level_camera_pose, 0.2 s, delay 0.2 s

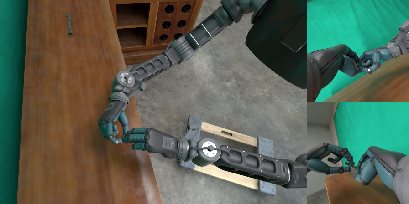R -29 573 184, 34 41 -85, -62 -58 -53, 0, tips 18 35 106, 20 50 107, 6 45 63, -10 43 56. L 0 552 192, -82 57 10, 57 82 -2, 4, tips 15 -38 123, 24 -58 125, 6 -58 124, -10 -42 56. Base. Camera 1629, 11 85 51, 99 -13 0
R493643296534541415438442447000t500500500i500500500m500500500r500500500 L500638298418557510557582498004t500500500i500500500m500500500r500500500 B500500500

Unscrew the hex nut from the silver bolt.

Rt504519490i505480481 L500638299418557510542547578000t501489496i499506498m500505498
